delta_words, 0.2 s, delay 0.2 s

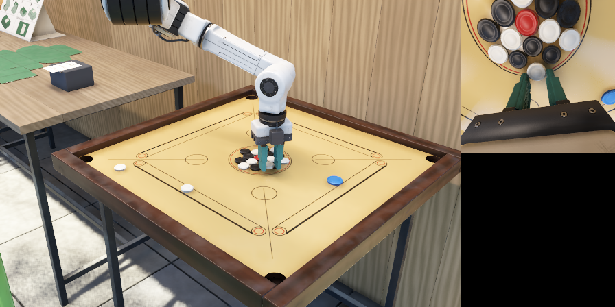R 105 598 1100, 0 100 0, 96 0 26, 30. Base. Camera 626, 0 46 89, 100 0 0

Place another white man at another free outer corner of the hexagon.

R down 14 away 3 open 11 B500500500
